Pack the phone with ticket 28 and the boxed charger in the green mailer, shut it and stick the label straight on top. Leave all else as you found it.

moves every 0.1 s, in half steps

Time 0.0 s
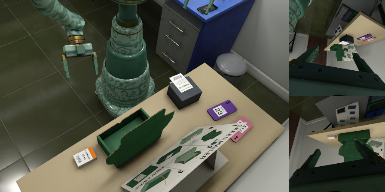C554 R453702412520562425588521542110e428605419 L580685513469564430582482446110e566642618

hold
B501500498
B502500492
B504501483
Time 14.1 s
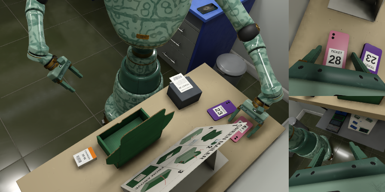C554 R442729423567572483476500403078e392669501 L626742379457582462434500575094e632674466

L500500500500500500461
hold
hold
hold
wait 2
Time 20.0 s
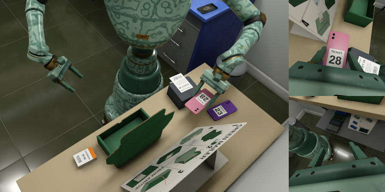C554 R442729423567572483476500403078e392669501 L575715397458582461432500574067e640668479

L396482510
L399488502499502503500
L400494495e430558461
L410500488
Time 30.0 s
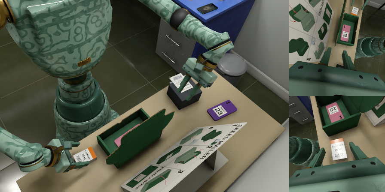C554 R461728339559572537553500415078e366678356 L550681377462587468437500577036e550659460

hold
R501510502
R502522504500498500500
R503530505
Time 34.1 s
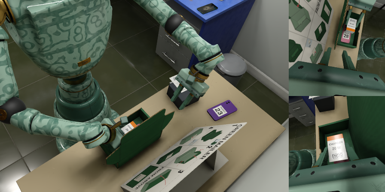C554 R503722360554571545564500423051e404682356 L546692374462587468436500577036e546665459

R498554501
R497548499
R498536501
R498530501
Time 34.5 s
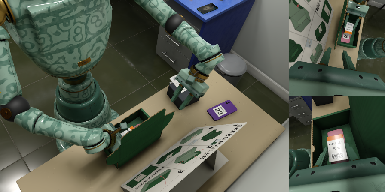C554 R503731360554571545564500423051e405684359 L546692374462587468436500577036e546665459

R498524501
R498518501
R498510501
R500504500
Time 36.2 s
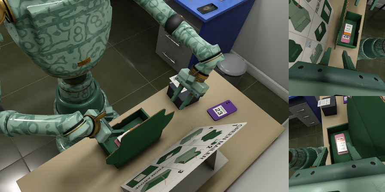C554 R491697355554572543563499422045e391673345 L546692374461587468436500577036e546665459

R481406483e495458467
R497420484503498501500e508460471
R509436482
R519438466
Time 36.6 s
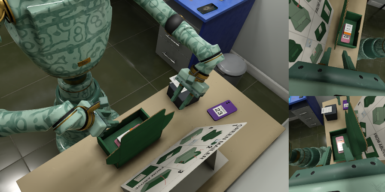C554 R489680352554572544563500423036e392665339 L546691374462587468436500577036e546665459

R525436446498500501500
R530446423497500504500
R528468415497500504500
R529496446
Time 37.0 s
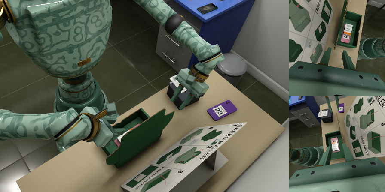C554 R495669337552574543564500423036e402654335 L546692374462587468436500577036e546665459

R530520483498500501500
R518520500
R506508504
R500502500
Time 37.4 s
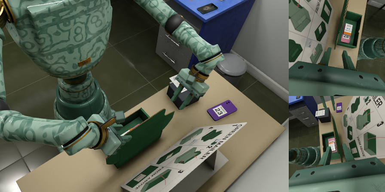C554 R500672334551574543564500423036e407654336 L546692374462587468436500577036e546665459

hold
R502502504 L499502498
R509512514496500497500 L496514491500502500500
R516524523493500495500 L490530485501504502500
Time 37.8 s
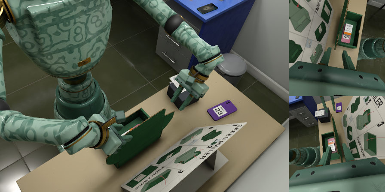C554 R501674335552574542564499423036e407655336 L546693373461587468437500577036e545665458

R522534527493498495500 L484540481501504502500
R526538525496498495500 L482542482
R526534521 L482538486
R522528518 L484532490
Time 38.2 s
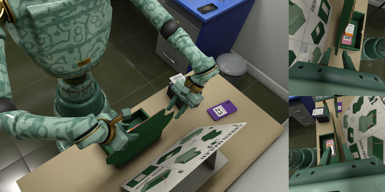C554 R506681341554574540564494424036e409661340 L542702370460586470438499579036e541669454

R512516510 L491516495
L497504499
L498500501
R498498501498500501464 L498500501500500500464
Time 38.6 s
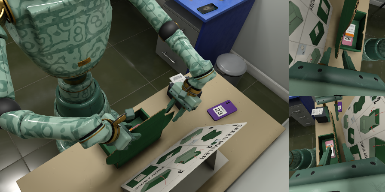C554 R508683342554574540564494424036e410662341 L541704369460587470438499578036e540670454

hold
hold
hold
hold
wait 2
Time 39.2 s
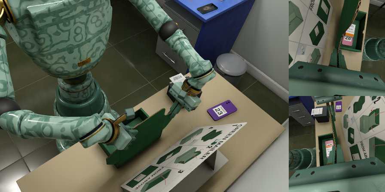C554 R507683342554574540564494424002e410662341 L541704369460587469438499578002e540670454

hold
L499498503
R499498503500500500500 L499496503
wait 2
R498500501
R498500501499500498500
R495500504489500492500
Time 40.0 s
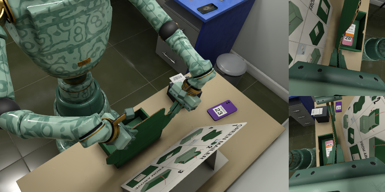C554 R507683342555574539564493423002e410662341 L541704369460587470438499579002e540670454

R495500507478500482500
R492502511467500474500e456546519
R488504512460498468500
R489506514457498465500
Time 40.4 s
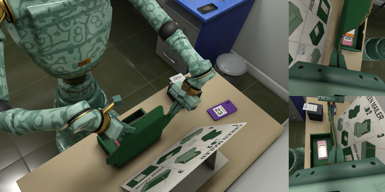C554 R506684344570568520559461429002e401670344 L541704369461587469438500579002e540670454

R491508513457498465500
R491510513458498465500
R491512513458498465500
R492514511458498465500
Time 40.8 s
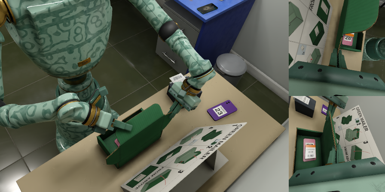C554 R504686346586550500543426448002e389682354 L541704369461587469438500579002e540670454

R494514510458498465500e455546564
R494516510458498465500e459538562
R496516511459498466500e463528551
R495518509457498467500e467518538
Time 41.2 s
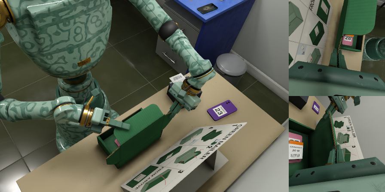C554 R503688347597523488520405475002e380690367 L541704369461587469438500579002e540670454

R497518508460498468500e472510525
R498516505465498473500e483502511
R498514505473498480500e491498500
R498510505486496489500e496496495
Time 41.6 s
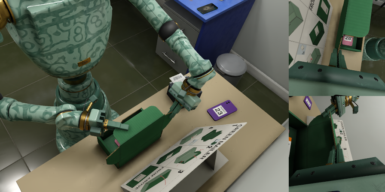C554 R502691348599501485500400499002e376692371 L541704369461587469438500579002e540670454

R500506504497496499500e497496495
R499500503512498510500e500496491
R499496503522498518500
R500492500533498526500
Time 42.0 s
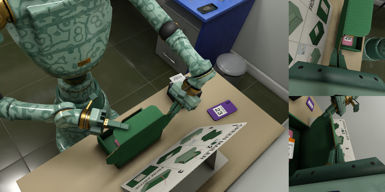C554 R502690348598511486509401488002e377692371 L541704369461587469438500579002e540670454

R502490499538498533500
R504488498541498534500e531486467
R503488496541500534500
R503490496535500530500
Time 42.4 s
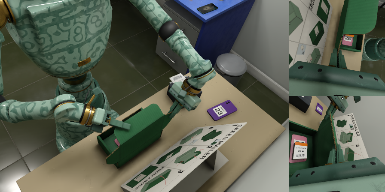C554 R503687347592539494533415460002e383689364 L541704369460587469438499578002e540670454

R503492496527500523532
R502496499515498513500
hold
hold
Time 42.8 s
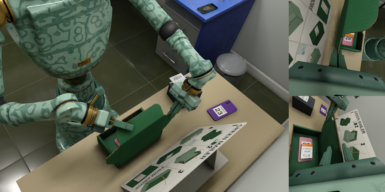C554 R503687347588547499540422452034e387685358 L541704369460587470438499578002e540670454

hold
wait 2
R476486501
R452476497501502502500
R439476476511504513500
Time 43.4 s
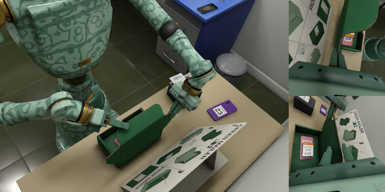C554 R498684346588547498540422452034e382684357 L541704369460587470438499578002e540670454

R439484452522504527500
R446494435528504535500
R453500427533506540500e505434442
R456500428533508542500
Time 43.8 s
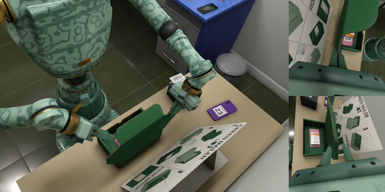C554 R487683334575566506554444437034e379671345 L541704369460587470438499578002e540670454

R461502432533506542500
R474514446533506540500
R491528464530506539500
R515546490526506536500
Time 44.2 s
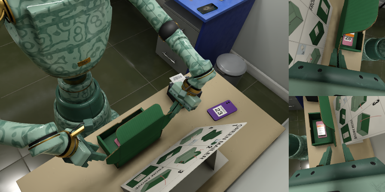C554 R482686322553582522563479425034e387660337 L541704369460587470438499578002e540670454

R535558512523506529500
R536558523514504520500
R527548520504502509500
R519542517
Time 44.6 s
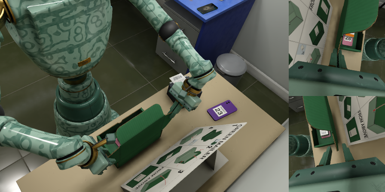C554 R489698325540586530563498422034e400660338 L541704369460586470438499578002e540670454

R516536515
R509522509
R504506503500500500466
hold
